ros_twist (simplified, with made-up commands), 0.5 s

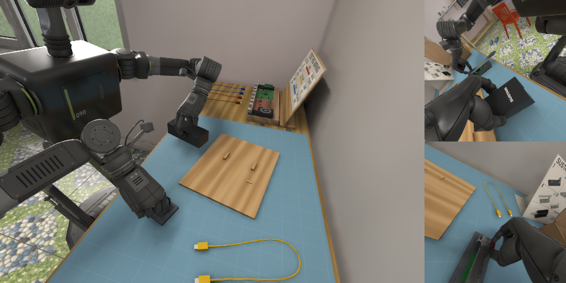R 490 -167 43, 1 10 -99, 98 -22 -2, 5, tips 13 32 123, 16 60 124, 7 45 63, -10 43 56, -22 42 51. L 405 135 82, 0 0 -100, 16 99 0, 51, tips 15 -11 125, 24 -78 125, 7 -78 126, -10 -43 56, -22 -42 51. Base. Camera 725 -391 495, -30 73 -61, 91 42 5

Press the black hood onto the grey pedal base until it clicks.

right_twist: {linear: {x: 0.000, y: 0.000, z: 0.058}, angular: {x: 0.00, y: 0.00, z: 0.00}}
right_gripper: {position: 0.005}
right_thumb: {thumb_x: 0.000, thumb_y: 0.000, thumb_z: 0.000}
right_index: {index_x: 0.000, index_y: 0.000, index_z: 0.000}
right_middle: {middle_x: 0.000, middle_y: 0.000, middle_z: 0.000}
right_ring: {ring_x: 0.000, ring_y: 0.000, ring_z: 0.000}
right_little: {little_x: 0.000, little_y: 0.000, little_z: 0.000}
left_twist: {linear: {x: 0.000, y: 0.000, z: 0.000}, angular: {x: 0.00, y: 0.00, z: 0.00}}
left_gripper: {position: 0.037}
left_thumb: {thumb_x: 0.000, thumb_y: 0.000, thumb_z: 0.000}
left_index: {index_x: 0.000, index_y: 0.000, index_z: 0.000}
left_middle: {middle_x: 0.000, middle_y: 0.000, middle_z: 0.000}
left_ring: {ring_x: 0.000, ring_y: 0.000, ring_z: 0.000}
left_little: {little_x: 0.000, little_y: 0.000, little_z: 0.000}
cmd_vel: {linear: {x: 0.000, y: 0.000}, angular: {z: 0.000}}
